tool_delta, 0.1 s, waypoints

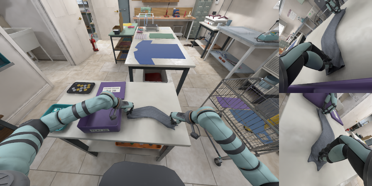R 190 522 252, -4 100 4, -75 -6 66, 0, tips 11 31 105, 20 39 104, 2 39 106. L -65 521 323, 6 100 2, -89 6 -45, 0, tips 13 -29 105, 18 -41 105, 4 -39 106. Base. Head 6 41. Camera 543, -1 73 69, 100 1 0

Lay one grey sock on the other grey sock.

R501498497500500500519t501487499i499521502m500520500 L501501498500500502530t499518499i500473502m499474501 B500500500
